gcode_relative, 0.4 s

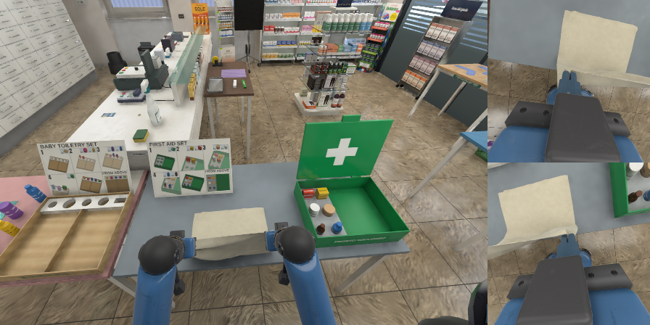R 410 -134 1034, 48 0 -88, 0 -100 0, 2. L 409 155 1028, 47 0 -88, 0 -100 1, 2. Base. Camera 126 -7 1648, 72 -6 -69, -8 -100 0

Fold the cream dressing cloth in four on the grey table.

T1 G91 G1 X-8.3 Y-0.9 Z-38.9 A-0.2 B3.3 C-0.2 S0.1
T2 G91 G1 X-8.2 Y0.4 Z-34.4 A0.3 B2.5 C-0.1 S1.7
M100 (base) -2.1 0.0 0.0
